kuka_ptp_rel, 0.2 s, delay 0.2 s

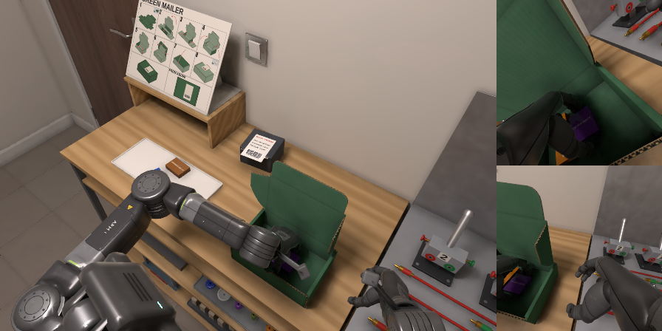R joints 133 68 -102 108 97 -56 55, 553 -237 941, -1 50 -87, 100 -4 -4, 52, tips 15 13 124, 24 81 125, 6 80 125, -10 40 66, -21 39 60. L joints 110 12 -86 98 58 -92 86, 554 -39 844, 0 0 -100, -100 -4 0, 66, tips 15 -7 125, 24 -88 126, 6 -88 126, -10 -41 63, -22 -40 56. Torso joints 126. Base. Camera 142 -248 1686, 53 44 -73, 63 -77 0

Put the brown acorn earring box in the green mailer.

R: GRIP(52.6)
L: PTP_REL {A1 2.10, A2 -0.34, A3 2.15, A4 -1.15, A5 2.23, A6 -1.67, A7 -1.71}
L: GRIP(65.7)
L: SET_little({little_x -0.3, little_y 0.1, little_z 1.3})
